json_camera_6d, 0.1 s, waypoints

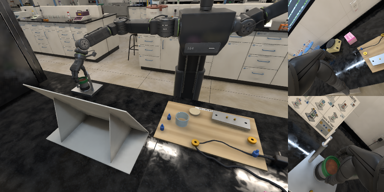R -379 -104 884, 4 80 60, -38 57 -73, 59, tips 13 2 104, 20 74 105, 5 73 105, -8 36 47, -19 35 43. L 585 -169 488, 5 80 60, 10 -60 79, 81, tips 13 10 103, 18 -89 104, 3 -90 105, -11 -90 102, -24 -88 86. Base. Camera 1424, -5 -80 -60
{"right": {"position": [-0.379, -0.104, 0.884], "rotation": [0.923, 0.199, -0.328, -0.382, 0.566, -0.731], "gripper": 0.059, "thumb": [0.013, 0.002, 0.104], "index": [0.020, 0.074, 0.105], "middle": [0.005, 0.073, 0.105], "ring": [-0.008, 0.036, 0.047], "little": [-0.019, 0.035, 0.043]}, "left": {"position": [0.585, -0.169, 0.488], "rotation": [-0.994, -0.027, 0.110, 0.104, -0.603, 0.791], "gripper": 0.081, "thumb": [0.013, 0.010, 0.103], "index": [0.018, -0.089, 0.104], "middle": [0.003, -0.090, 0.105], "ring": [-0.011, -0.090, 0.102], "little": [-0.024, -0.088, 0.086]}, "base": [0.000, 0.000, 0.000]}

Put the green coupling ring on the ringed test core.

{"right": {"position": [-0.378, -0.129, 0.862], "rotation": [0.926, 0.194, -0.324, -0.375, 0.569, -0.732], "gripper": 0.066, "thumb": [0.013, -0.003, 0.104], "index": [0.020, 0.079, 0.105], "middle": [0.005, 0.079, 0.105], "ring": [-0.008, 0.036, 0.048], "little": [-0.019, 0.035, 0.044]}, "left": {"position": [0.586, -0.169, 0.489], "rotation": [-0.994, -0.027, 0.110, 0.104, -0.602, 0.792], "gripper": 0.081, "thumb": [0.013, 0.010, 0.103], "index": [0.018, -0.089, 0.104], "middle": [0.003, -0.090, 0.105], "ring": [-0.011, -0.090, 0.102], "little": [-0.024, -0.088, 0.086]}, "base": [0.000, 0.001, 0.001]}
